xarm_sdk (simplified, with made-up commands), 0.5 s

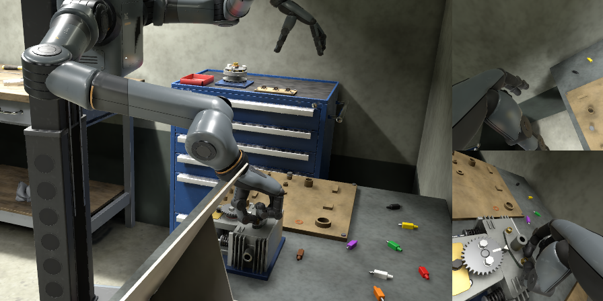R 526 -542 83, 4 4 -100, 92 40 5, 0, tips 17 36 108, 25 57 109, 6 44 75, -13 40 66. L 606 -12 363, 0 0 -100, -100 0 0, 96, tips 17 13 122, 29 -106 123, 6 -107 125, -18 -107 121. Base. Camera 523 -1417 522, -7 95 -32, 99 9 4
right.set_servo_cartesian([525.7, -541.5, 82.9, 177.0, -1.0, 113.7])
right.set_gripper_position(0)
right.move_thumb(16.9, 35.7, 107.7)
right.move_index(24.8, 56.9, 109.0)
right.move_middle(5.6, 43.8, 74.9)
right.move_ring(-13.1, 40.4, 66.5)
left.set_servo_cartesian([605.9, -12.3, 362.8, 180.0, 0.0, -90.0])
left.set_gripper_position(850)
left.move_thumb(16.9, 12.6, 122.0)
left.move_index(29.1, -106.0, 123.5)
left.move_middle(5.6, -106.9, 124.6)
left.move_ring(-18.0, -107.0, 121.0)
base.move(0.0, 0.0, 0.0)

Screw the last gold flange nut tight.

right.set_servo_cartesian([524.6, -541.8, 80.3, 177.3, -1.1, 109.8])
right.move_thumb(17.5, 38.9, 105.6)
right.move_index(24.8, 52.7, 107.5)
right.move_middle(5.6, 43.8, 71.9)
right.move_ring(-13.1, 40.4, 63.5)
left.set_servo_cartesian([606.3, -12.1, 362.5, 180.0, 0.0, -90.0])
base.move(0.1, 0.0, 0.0)
